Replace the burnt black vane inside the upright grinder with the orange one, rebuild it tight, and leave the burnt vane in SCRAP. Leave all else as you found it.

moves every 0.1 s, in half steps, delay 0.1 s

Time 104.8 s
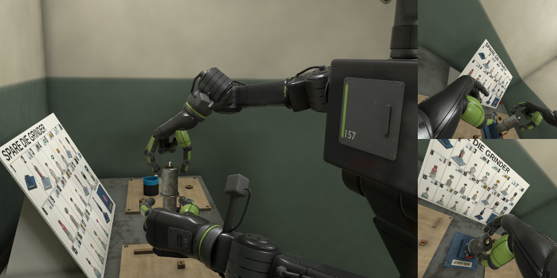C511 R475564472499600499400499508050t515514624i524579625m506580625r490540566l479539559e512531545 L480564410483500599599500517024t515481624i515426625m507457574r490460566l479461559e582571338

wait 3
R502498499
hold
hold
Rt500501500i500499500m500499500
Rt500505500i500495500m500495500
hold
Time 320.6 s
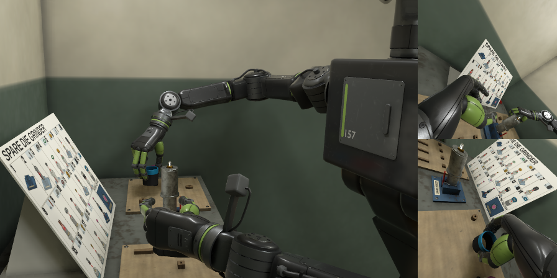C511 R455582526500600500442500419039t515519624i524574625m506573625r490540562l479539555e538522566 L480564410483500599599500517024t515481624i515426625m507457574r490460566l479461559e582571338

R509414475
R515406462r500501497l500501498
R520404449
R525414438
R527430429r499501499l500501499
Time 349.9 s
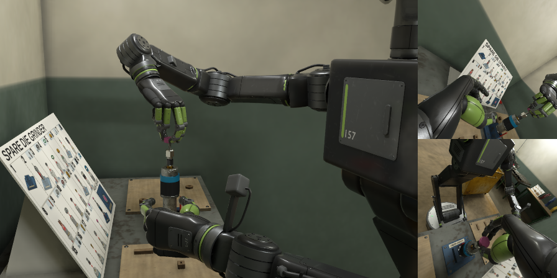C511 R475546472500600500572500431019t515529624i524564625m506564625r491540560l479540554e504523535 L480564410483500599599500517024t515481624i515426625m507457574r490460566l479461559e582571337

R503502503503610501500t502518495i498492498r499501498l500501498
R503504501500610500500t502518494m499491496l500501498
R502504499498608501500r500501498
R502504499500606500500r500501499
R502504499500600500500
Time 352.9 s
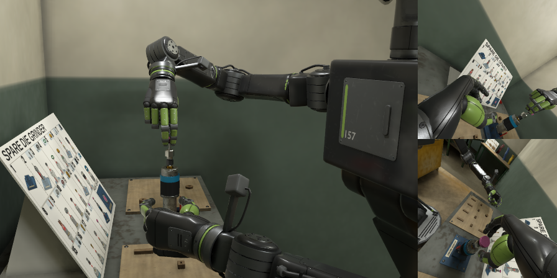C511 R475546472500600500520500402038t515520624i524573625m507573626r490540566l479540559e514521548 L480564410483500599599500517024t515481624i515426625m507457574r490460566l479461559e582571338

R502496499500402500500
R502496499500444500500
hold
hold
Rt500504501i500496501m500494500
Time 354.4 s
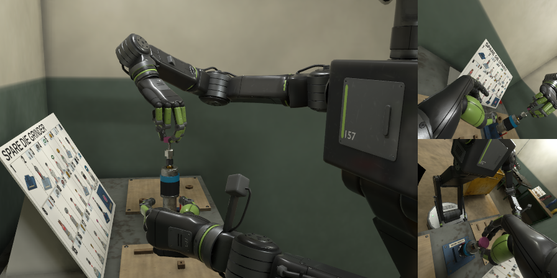C511 R475546472500600500576500435020t515528624i524563625m506562625r490540565l479540558e503523534 L480564410483500599599500517024t515481624i515426625m507457574r490460566l479461559e582571337

Rr500500497l501501498
Ri498489496l500500498
R504498499r500500497l500500498
R504500499500514500500r500500497l500500498
R503502501503556501500
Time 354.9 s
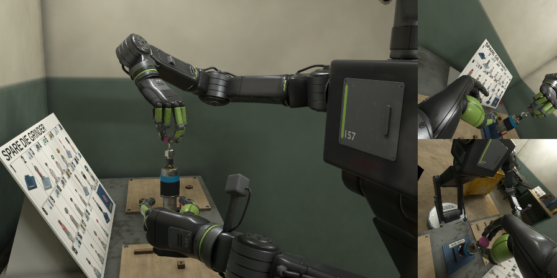C511 R475546472500600499576500435018t515529624i524563625m506562625r491540560l479540554e503523534 L480564410483500599599500517024t515481624i515426625m507457574r490460566l479461559e582571337

R503502501503592501500m500492497r500501498l500501498e548496571
R503502503500608500500
R503502501500610500500
R502502499501608502500r499501499l500501499
R502504499501604502500
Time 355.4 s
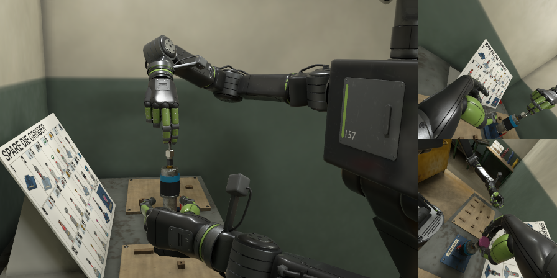C511 R475546472500600501506501400018t514529624i524563625m506562625r491541558l479541552e515522550 L480564410483500599599500517024t515481624i515426625m507457574r490460566l479461559e582571338

R504504499500602500500
R504504499500598500500r500501499
R502504499501598502500e494490496
R502504499503600501500
R504504499502602499500
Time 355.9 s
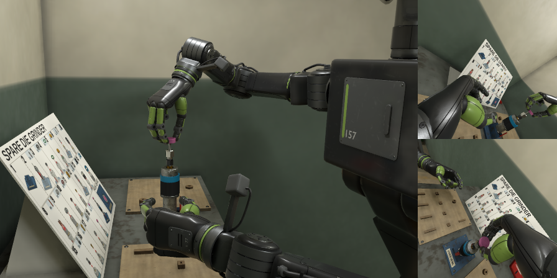C511 R475546472500600500422500438018t514529624i524563625m506562625r490542556l478542551e521519556 L480564410483500599599500517024t515481624i515426625m507457574r490460566l479461559e582571338

R503506497502606499500t502518494i499490497
R501504497503582501500t501509498i499495499m500496499e449492443
R502504499503538501500t501500500i500501500m500501500
Rt500498500i500503500m500502500
Rt500496500i500504500m500504500
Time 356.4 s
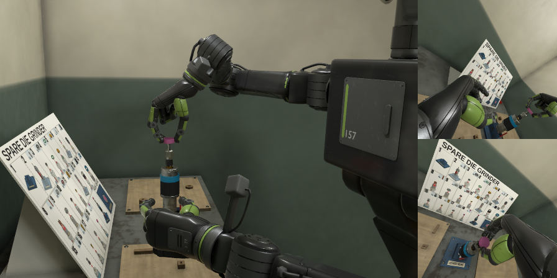C511 R475546472500600499400500508020t514528624i524564625m506562625r490542556l478542551e511517545 L480564410483500599599500517024t515481624i515426625m507457574r490460566l479461559e582571338

Rt501492500i500508500m500510500r500499502l500499502
Rm500510500r500499504l501498503
Rt501496500m500506500r500499503l501497504
Rr500499506l500499505
R504496499500472500500
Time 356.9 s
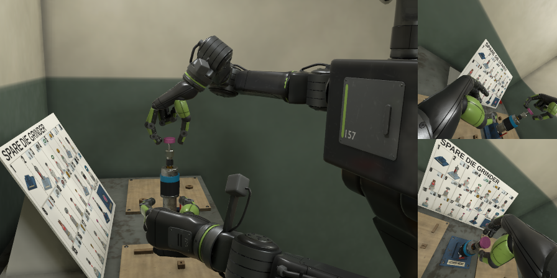C511 R475547472500600500400500508038t515520624i524573625m506573625r490541560l479540554e510517544 L480564410483500599599500517024t515481624i515426625m507457574r490460566l479461559e582571338

R504496499500426500500r500500504l500500503
R503496501498400501500r500500502
R503496503498396501500r500500502l501500501
R503496501498400501500l500500501
R501494497498402501500l500500501
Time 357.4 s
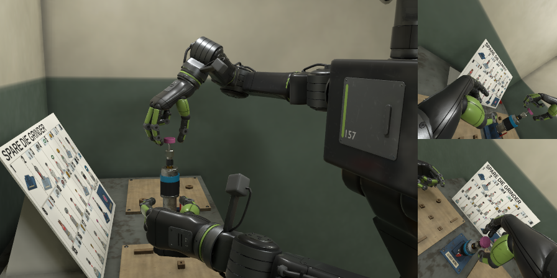C511 R475547472501600501416501445038t515520624i524573625m506573625r490540565l479539559e520519555 L480564410483500599599500517024t515481624i515426625m507457574r490460566l479461559e582571338

R501494497497402499500
R501494497497400499500e477506481
R502496499497398499500
R502496499498394501500
R502496499498390501500e442504435
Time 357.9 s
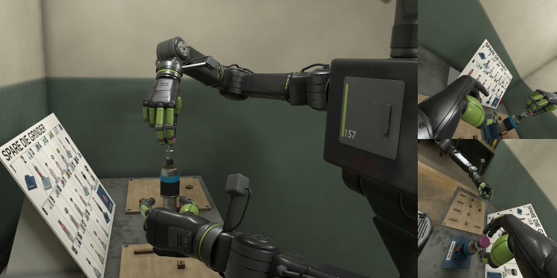C511 R475546472500600500495500400038t515520624i524573625m506573625r490540566l478539560e517521552 L480564410483500599599500517024t515481624i515426625m507457574r490460566l479461559e582571338

R504496499500390500500
R504494499500398500500
R504496499500436500500
hold
hold
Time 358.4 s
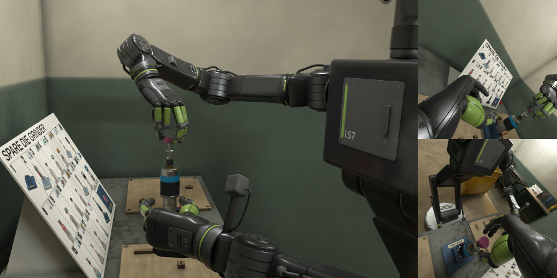C511 R475545472500600499575499434038t515520624i524573625m506573625r490540566l478539560e504522535 L480564410483500599599500517024t515481624i515426625m507457574r490460566l479461559e582571338

hold
R502498499
hold
Rt500504500i500495500m500496500
hold
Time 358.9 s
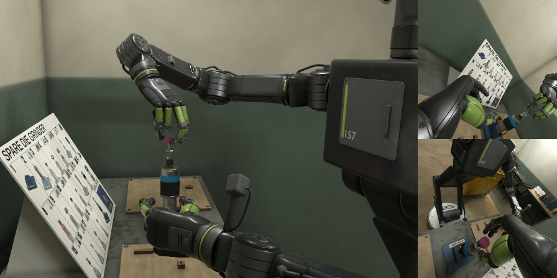C511 R475545472500600500576500435038t515520624i524573625m506573625r490540566l478539560e503522534 L480564410483500599599500517024t515481624i515426625m507457574r490460566l479461559e582571338

Rt500504500i500495500m500496500
Rt500503500i500495500m500496500
Rt500503500i500495500m500496500
Rt500503500i500495500m500496500
Rt500503500i499495500m500496500
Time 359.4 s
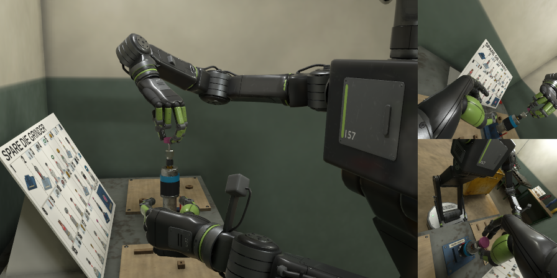C511 R475545472500600500576500435026t515525624i524565625m506567625r490540566l478539560e503522534 L480564410483500599599500517024t515481624i515426625m507457574r490460566l479461559e582571338

Rt500503500i499499500m500496500
Rt500499500m500496500
Rt500501500i500498499m500501500
Rt501508499i500494499m500498499r500500499l501500499
R502502499t501517496i499491498m500495498r500500497l501500497
R502502499500524500500t502521494i498489497m500491497
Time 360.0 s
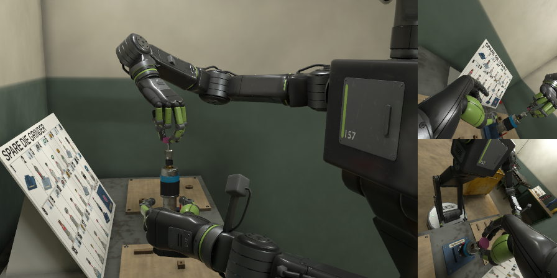C511 R475545472500600500576500435022t515526624i524562625m506563625r490540566l479539559e503522534 L480564410483500599599500517024t515481624i515426625m507457574r490460566l479461559e582571338

R502502499503568501500i498489496r500500497l501500497
R503502501503600501500t502520494i498488496m500490496r500500497l501500498
R503504503500610500500r500500497l500500498e562490581
R503504503498610501500t503520494r500500497l500500498
R503504501501608502500
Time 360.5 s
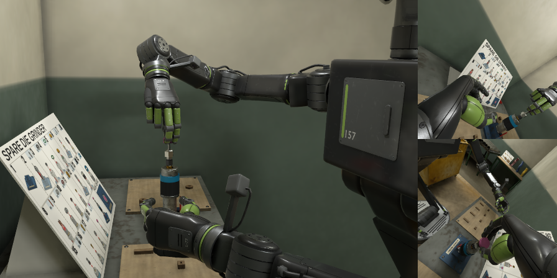C511 R475546472500600501521501402019t514528624i524561625m507562625r490540561l479539555e513521548 L480564410483500599599500517024t515481624i515426625m507457574r490460566l479461559e582571338

R502504499500604500500m499491497r500501497l500501498
R501504497500600500500
R504506499500598500500
R504506499501598502500r499501498l500501499
R504506500503600501500
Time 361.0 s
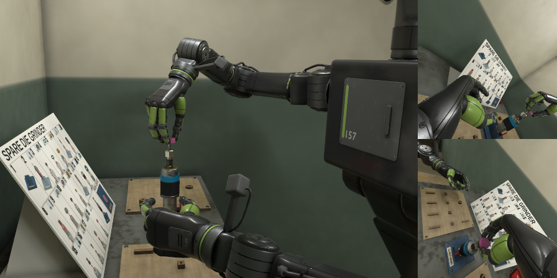C511 R475546472500600500431500428019t515528624i524561625m506562625r490541558l479540552e522519556 L480564410483500599599500517024t515481624i515426625m507457574r490460566l479461559e582571338

R504506499502604499500e450488451
R502506499502604499500t503517495i498491497m500493497r500501499l500501499
R502506499503570501500t501506499i499497499m500497499r500501500l500501500
Rt500499500i500501500m500501500r500500501l500500501
Rt500497500i500503500m500503500r500499501l500499501
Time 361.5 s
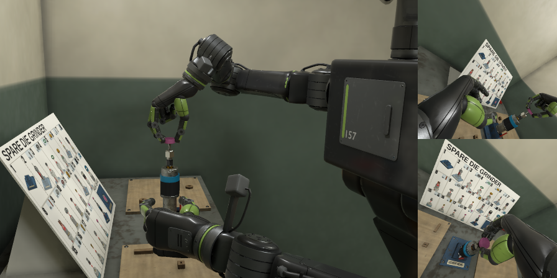C511 R474546472500600499400500506019t515527624i524561625m506562625r490542556l478542551e511517545 L480564410483500599599500517024t515481624i515426625m507457574r490460566l479461559e582571338

Rt500496500i500505500m500505500
Rt500492500i500512500m500511500r500498503l500500502
Rt500495500i500510500m500509501r500499504l501497503
Rt501498500i500506500l501498504
Ri500501500m500501500r500500502l501500502
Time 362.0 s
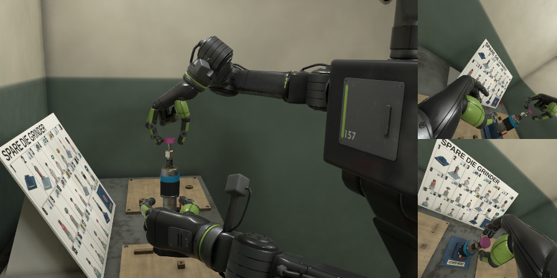C511 R475547472500600500400500507038t514519624i524572626m506572625r490540560l478540554e510517544 L480564410483500599599500517024t515481624i515426625m507457574r490460566l479461559e582571338

Rr500500502l501500502
R503496501500496500500r500500502l500500502
R503496501500460500500r500500502
R504498499499416498500r500500502l500500502
R504498500497398499500r500500502
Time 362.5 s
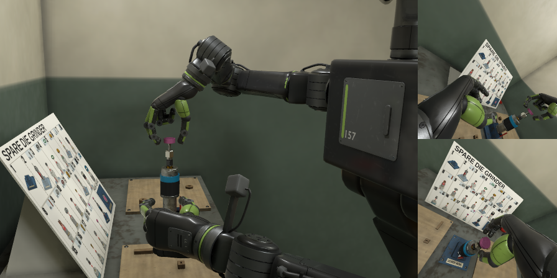C511 R475547472501600501401501486038t515520624i524574625m506573625r490540563l478539558e513517547 L480564410483500599599500517024t515481624i515426625m507457574r490460566l479461559e582571338

R503494501496398501500r500500502l501500502
R503494501498400501500
R502496499498402501500
R501496497497402499500
R501496497497400499500e471504475
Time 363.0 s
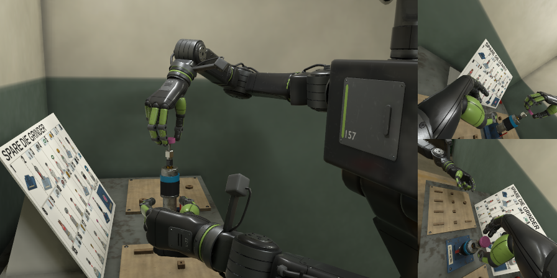C511 R475546473500600501454501411038t515520624i524574625m506573625r490540566l479539560e522520556 L480564410483500599599500517024t515481624i515426625m507457574r490460566l479461559e582571338

R501496497498396501500
R502496499498392501500
R504496499498390501500
R504496499500390500500e440502421
R504496499500408500500
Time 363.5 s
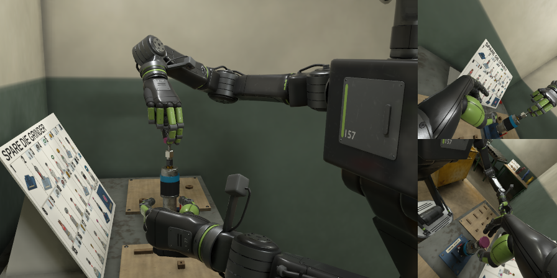C511 R475546472500600499551499414038t515520624i524574625m506573625r490540566l479539560e510522544 L480564410483500599599500517024t515481624i515426625m507457574r490460566l479461559e582571338

R504496499502450499500
hold
hold
R503498501501500502500t500505500i500495500m500495500
hold
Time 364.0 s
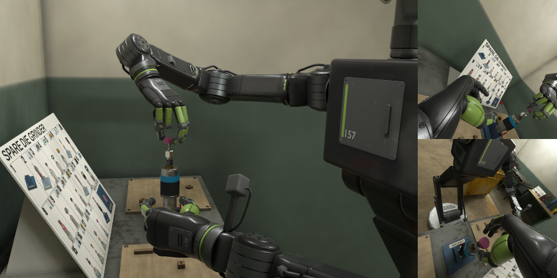C511 R475545472500600500576500435038t515520624i524573626m506573625r490540566l479539560e503522534 L480564410483500599599500517024t515481624i515426625m507457574r490460566l479461559e582571338

R501498497500500500500t500505500i500494500m500495500
Rt500504500i500494500m500495500
Rt500504500i500494500m500495500
Rt500504500i500494500m500495500
Rt499500500i500499500m500495500
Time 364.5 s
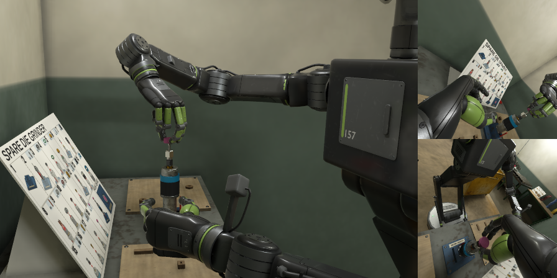C511 R475545472500600500576500435023t515527625i524565626m506565625r490540566l479539560e503522534 L480564410483500599599500517024t515481624i515426625m507457574r490460566l479461559e582571338

Rm500495500
Rt500508498i499495498m500498499l500500499
Rt501516496i499492498m500497498r500500497l500500497
hold
R503500501t502515496i498492498m500494497r500500497l501500497
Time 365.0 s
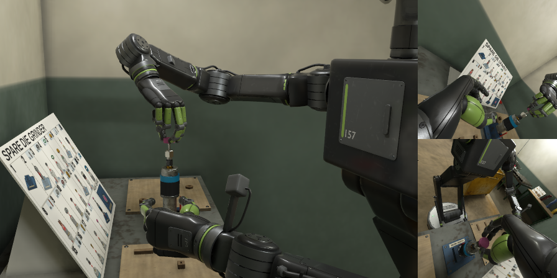C511 R475545472500600500576500435020t515528624i524563626m506563625r490540564l479539558e503522534 L480564410483500599599500517024t515481624i515426625m507457574r490460566l479461559e582571338

R504502500500518500500i498491497r500500497l501501497
R504502499501560502500
R503502501503596501500t502517495i498490497m499493497r500500497l500500498e551498574
R503502501500608500500t503519494i498490497m499492497r500501497l500500498
R503502501500610500500t503520494i498489497l500500498
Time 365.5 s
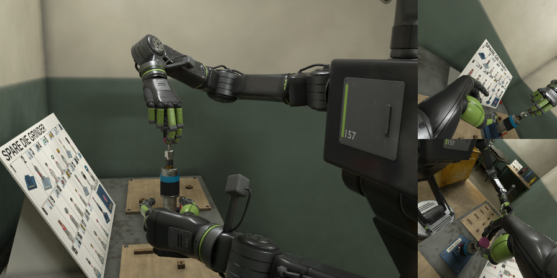C511 R475546472500600501534501406019t515528624i524563625m506562625r490540560l479540554e509522543 L480564410483500599599500517024t515481624i515426625m507457574r490460566l479461559e582571338

R502504499500608500500r500501498l500501498
R502504499500606500500r500501498
R502504499501600502500l500501499
R504504499501598502500
R504504499500598500500r499501499l500501499e494490496
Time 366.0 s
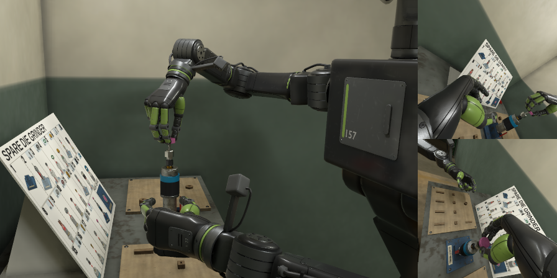C511 R475546472500600500441500419019t515529624i524563626m506562625r490542557l478541552e522520556 L480564410483500599599500517024t515481624i515426625m507457574r490460566l479461559e582571338

R502506499500600500500
R502506499503604501500
R504506499503608501500t503518495i498490497r500501500e438492436
R504504499503578501500t501508498i499495499m500497499
R502504499503534501500t500499500i500501500m500501500r500499500
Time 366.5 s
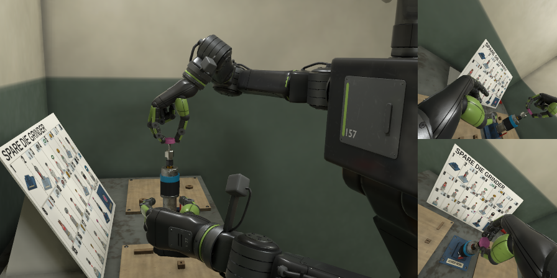C511 R475546472500600499400500500019t515528624i524563626m505562625r490543556l478542551e513517548 L480564410483500599599500517024t515481624i515426625m507457574r490460566l479461559e582571338

Rt500497500i500503500m500503500r500499500
Rt500496500i500505500m500505500
Rt500492500i500511500m500509500r500499502l500499501
R504498499i500508500r500499506l501498505
Rt501497500m501505501r500499506l500499504
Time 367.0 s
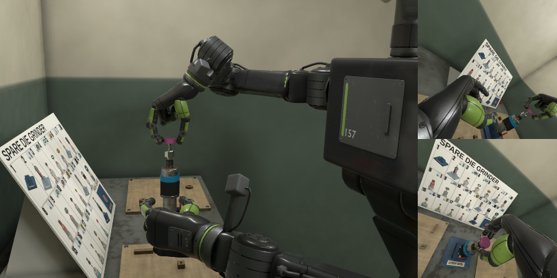C511 R475547472500600500400500508034t514521624i524571626m506570625r490541557l478541552e510517544 L480564410483500599599500517024t515481624i515426625m507457574r490460566l479461559e582571338

R504498499500498500500l500499503
R502498499499466498500r500500502l500500502
R503498501499422498500r500500502
R503496503498400501500r500500502l501500502
R503494501498398501500r500500502
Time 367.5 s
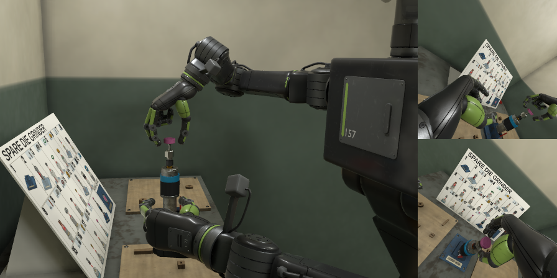C511 R475547472501600501405501470038t515520624i524574626m506573626r490540564l478540557e515518550 L480564410483500599599500517024t515481624i515426625m507457574r490460566l479461559e582571338

R502492499498400501500r500500502l500500502
R499494498496402501500
R499496498496404500500
R501494497497402499500e474504478 Le499500498
R502494499498396501500l501499501
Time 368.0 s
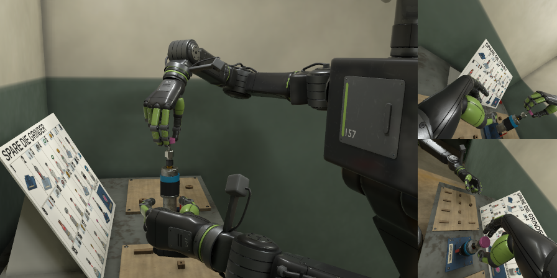C511 R475546472501600500468500405038t515520624i524574626m506573626r490540566l478540559e521520556 L480564410483500599599500517024t515481624i515426625m507457574r490460566l479461559e582571338

R502494499498392501500
R503496497498392501500
R503496497500390500500e438500421
R504496499500400500500
R504496499500440500500
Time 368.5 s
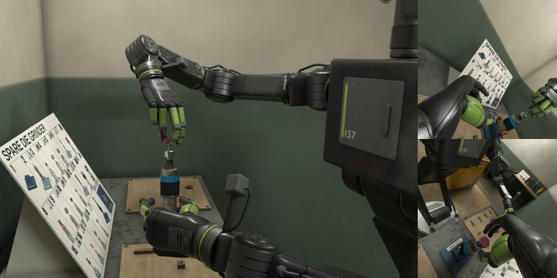C511 R475546472500600499564499423038t515520624i524574626m506573626r490540566l479539560e507521540 L480564410483500599599500517024t515481624i515426625m507457574r490460566l479461559e582571338

hold
hold
hold
hold
Rt500501500i500497500m500498500
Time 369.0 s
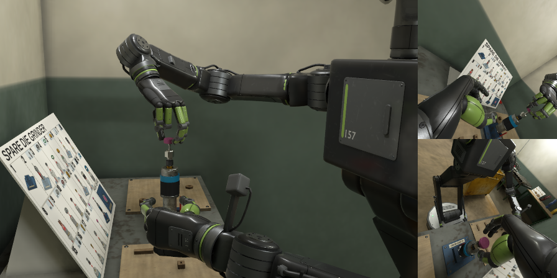C511 R475546472500600499576499435038t515520624i524574626m506573626r490540566l479539560e504521534 L480564410483500599599500517024t515481624i515426625m507457574r490460566l479461559e582571337

Rt500505500i500494500m500494500
Ri500494500
Rt500504500i500493500m500494500
Rt500504500i500493500m500494500
Rt500504500i500493499m500494499
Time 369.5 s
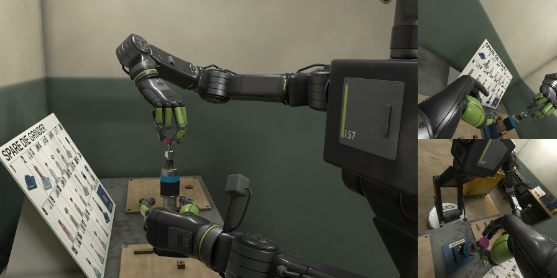C511 R475546472500600499576500435026t515525624i524566626m506566626r490540566l479539560e503521534 L480564410483500599599500517024t515481624i515426625m507457574r490460566l479461559e582571338

Rt500504500i500493499m500494499
Rt500501500i500498500m500499500
Rt501510498i499495499m500497499r500500499l500500499
Rt501518495i498492497m499494497r500500497l500500497
Rt502521493i498490496m499491496l501500497
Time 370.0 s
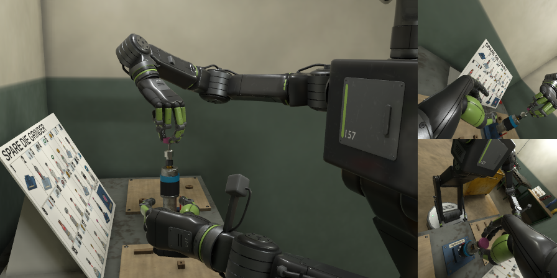C511 R475546472500600499576500435021t515526625i524562626m507562626r490540565l479539559e504521534 L480564410483500599599500517024t515481624i515426625m507457574r490460566l479461559e582571338

Rt502520494r500500497
Rt502520494i498488496m500490496r500500497l501501497
Ri498487496
R502500499r500500497l500500498
R502502499501528502500r500500497l500500498
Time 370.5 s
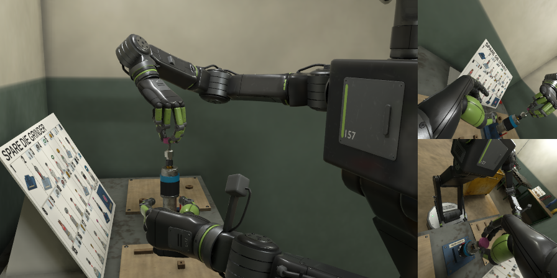C511 R475546472500600499576500435019t515528624i525561626m506562625r490540561l479540555e504521534 L480564410483500599599500517024t515481624i515426625m507457574r490460566l479461559e582571338

R503502501503574501500
R503502503502602499500
R503502503500610500500r500501498l500501499e560494575
R503502501500608500500
R504504499501604502500
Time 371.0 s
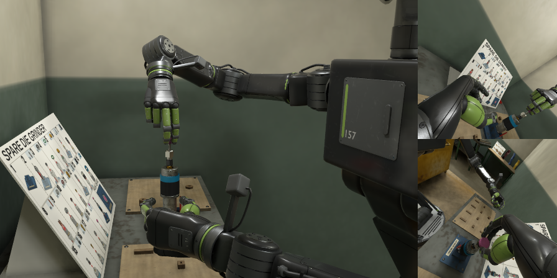C511 R475546473500600501508501400019t515528624i525561626m506562625r490541558l479540552e514521548 L480564410483500599599500517024t515481624i515426625m507457574r490460566l479461559e582571338

R503504497501600502500r499501499l500501499
R504504499500598500500
R503504501500598500500
R502504499500598500500t504521494r500502499e493490492
R504506499501596502500
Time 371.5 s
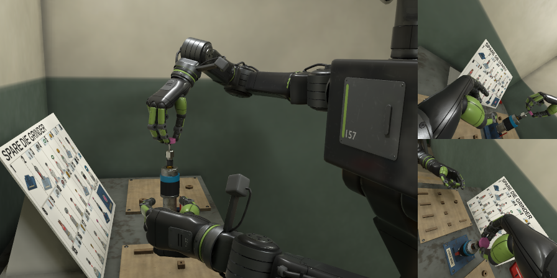C511 R475546472500600500424500435018t514528624i525561626m506562625r490542556l478541551e522519556 L480564410483500599599500517024t515481624i515426625m507457574r490460566l479461559e582571338

R504506499503600501500
R504506499502604499500t503518495i497490497m500492497
R502504499502574499500t501508498i499496499m500497499
R504504499503530501500t500499500i500501500m500501500
Rt500497500i501503500m500503500
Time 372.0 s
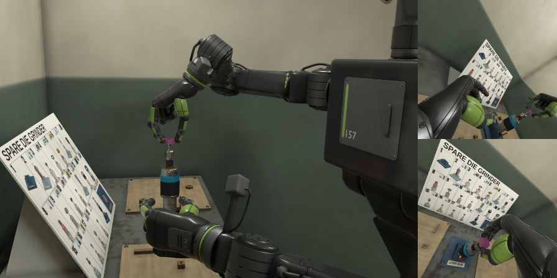C511 R474546472500600499400500507020t515527624i524562626m507562625r490543556l478541551e511517545 L480564410483500599599500517024t515481624i515426625m507457574r490460566l479461559e582571338

Rt500496500i500505500m500505500
Rt500491500i500512500m500511500r500499502l500500502
Rt500495500i499510500r500497504l500499503
R502498499t500498500i499506500m500505500r500498504l501498506
R502498499500498500500r500498504
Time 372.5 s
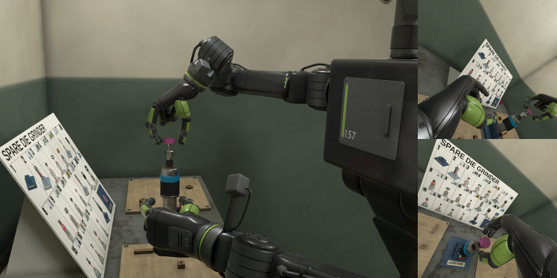C511 R475547472500600500400500508039t515519624i524573626m506573625r490541559l478541553e510517544 L480564410483500599599500517024t515481624i515426625m507457574r490460566l479461559e582571338

R502498499499462498500t500501500r500499506l500500503
R504496499499418498500i500499500l500500502e550504555
R505496502500400500500r500501503l500500502
R503494503498398501500r500501501
R500496500496400500500r500500501
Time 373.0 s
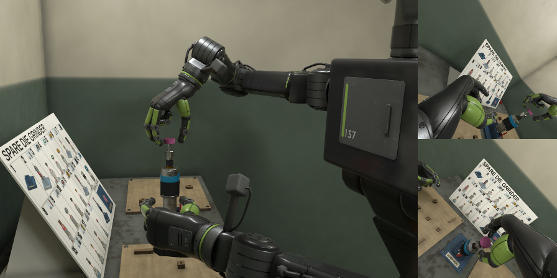C511 R475547472501600501413501451038t515520624i524573626m506573625r490540565l478540559e519518553 L480564410483500599599500517024t515481624i515426625m507457574r490460566l479461559e582571338

R499496498496402500500
R501494497498402501500
R501494497498402501500e474504478
R502496499498400501500
R504496499498396501500
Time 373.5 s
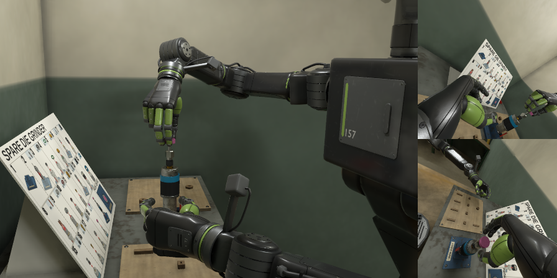C511 R475546472500600500488500401038t515520624i524573626m506573625r490540566l478540559e519520554 L480564410483500599599500517024t515481624i515426625m507457574r490460566l479461559e582571338

R504496499497392499500
R504496499500390500500e436500420
R503496497500400500500
R504494499500442500500
R504494499501482502500
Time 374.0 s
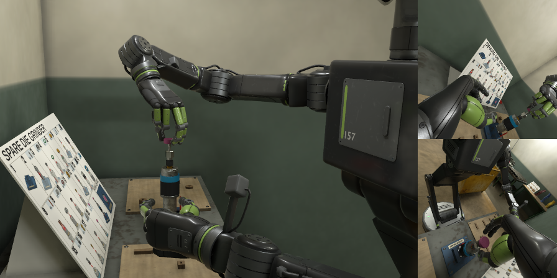C511 R475546472501600499574499433038t515520624i524573626m506573625r490540566l478540559e505521536 L480564410483500599599500517024t515481624i515426625m507457574r490460566l479461559e582571337

hold
Rt500505500i500494500m500495500
R503498501502500499500
Rt500505500i500493499m500495500
R501498497t500504500i500493499m500495500
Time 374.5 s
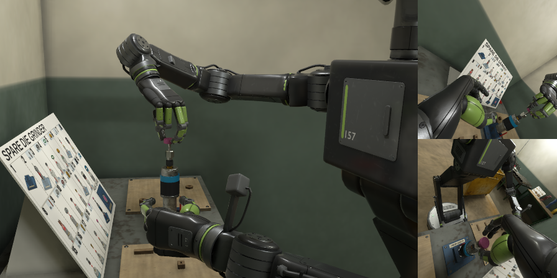C511 R475545472500600500576500435029t515524624i524568626m506569625r490540566l478540559e504521534 L480564410483500599599500517024t515481624i515426625m507457574r490460566l479461559e582571337

Rt500504500i500494500m500495500
Rt500504500m500495500
R503498501t500499500i500501500m500495500
Rt500502500i499498500m500499500
Rt501510497i499494498m500497498r500500499
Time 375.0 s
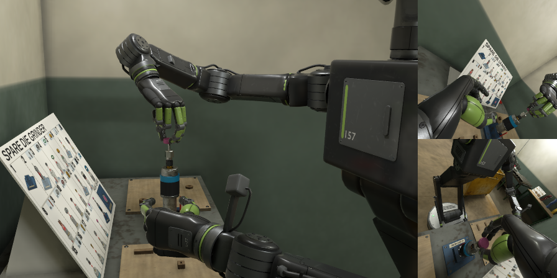C511 R475545472500600500576500435023t515525625i524563626m507563626r490540566l478540559e503521534 L480564410483500599599500517024t515481624i515426625m507457574r490460566l479461559e582571337

R502502499t502518495i499491497m499495497r500500497l501500497
R504502499500510500500t501516496
R504502499501552502500m500494498r500500497
R503502501501590502500t502516496i498491498m500493498r500500497l501500498e547500569
R503502503500606500500t503518495i498490497m500492497l500500498
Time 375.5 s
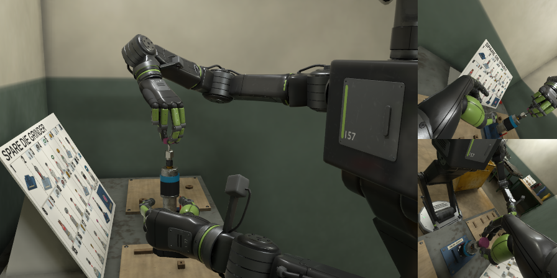C511 R475546472500600500556500417019t514528624i524562625m506563625r490540563l479540556e506521538 L480564410483500599599500517024t515481624i515426625m507457574r490460566l479461559e582571337

R503504501500610500500t503520494i498489497m500491497r500500497l500500498
R502504499500608500500r500500497l500500498
R502504499500602500500l500501498
R502504499500598500500t504520494r500501498l500501498
R504504499503598501500e516488513
